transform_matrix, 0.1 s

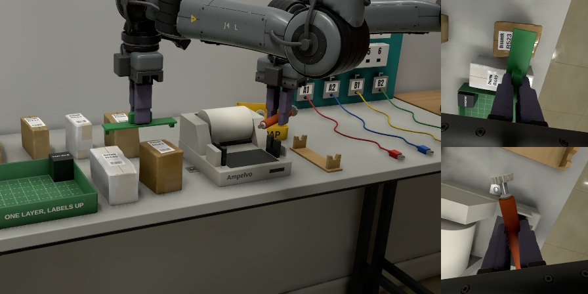R 299 -28 115, 0 -1 -100, -100 -9 0, 17. L 416 257 153, 0 0 -100, -91 41 0, 11. Base. Camera -364 1026 510, 57 -74 -35, -78 -62 6
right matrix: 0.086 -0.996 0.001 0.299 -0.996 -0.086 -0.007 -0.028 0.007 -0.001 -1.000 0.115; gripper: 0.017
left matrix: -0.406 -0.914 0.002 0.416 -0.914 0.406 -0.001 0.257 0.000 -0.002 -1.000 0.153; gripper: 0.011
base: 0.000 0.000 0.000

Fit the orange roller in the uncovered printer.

right matrix: -0.076 -0.997 0.001 0.305 -0.997 0.076 -0.007 -0.006 0.007 -0.001 -1.000 0.115; gripper: 0.000
left matrix: -0.405 -0.914 0.003 0.416 -0.914 0.405 -0.002 0.257 0.000 -0.003 -1.000 0.153; gripper: 0.000
